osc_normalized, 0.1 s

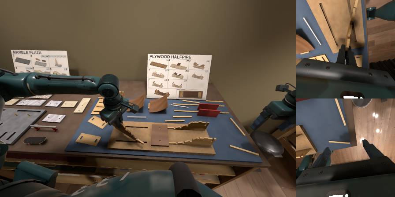R 470 -378 1012, -1 -1 -100, 21 -98 1, 96. L 358 219 973, 0 3 -100, -96 29 1, 5. Base. Head 15 41. Camera 111 21 1382, 72 19 -66, 25 -97 0

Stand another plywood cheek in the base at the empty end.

[0.000, 0.000, 0.000, 0.000, 0.000, 0.000, -0.75, -0.051, -0.036, -0.009, 0.002, 0.002, 0.171, 0.99, 0.000, 0.000, 0.000, 0.000, 0.000]
